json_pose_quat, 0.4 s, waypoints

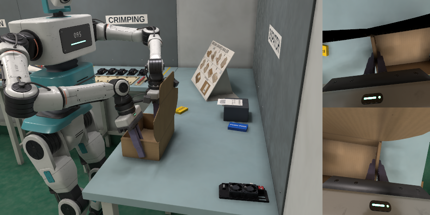R 493 -187 27, 26 2 -97, 7 -100 0, 8. L 469 43 37, -1 0 -100, 7 -100 0, 9. Base. Camera 883 -973 564, -34 86 -38, 94 34 -5
{"right": {"position": [0.493, -0.187, 0.027], "rotation": [0.005, -0.991, -0.036, -0.132], "gripper": 0.008}, "left": {"position": [0.469, 0.043, 0.037], "rotation": [0.001, 0.999, 0.036, -0.007], "gripper": 0.009}, "base": [0.000, 0.000, 0.000]}

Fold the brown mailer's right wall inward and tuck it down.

{"right": {"position": [0.532, -0.183, 0.027], "rotation": [0.005, -0.991, -0.034, -0.132], "gripper": 0.000}, "left": {"position": [0.509, 0.046, 0.036], "rotation": [0.001, 0.999, 0.038, 0.000], "gripper": 0.000}}
